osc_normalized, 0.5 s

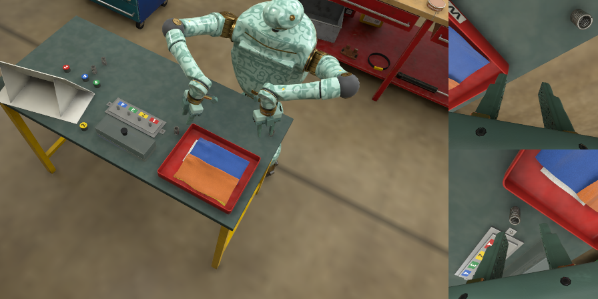R 574 -178 988, 18 -19 -97, 66 75 -2, 43. L 474 156 990, 17 18 -97, -65 76 3, 43. Base. Camera 1381 288 2271, -49 -17 -85, -45 89 9

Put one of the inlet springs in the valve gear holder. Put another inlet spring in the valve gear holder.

[-0.018, -0.087, -0.035, 0.057, 0.042, 0.291, 0.23, -0.216, 0.031, -0.040, -0.046, 0.041, -0.292, 0.23, 0.000, 0.000, 0.000]
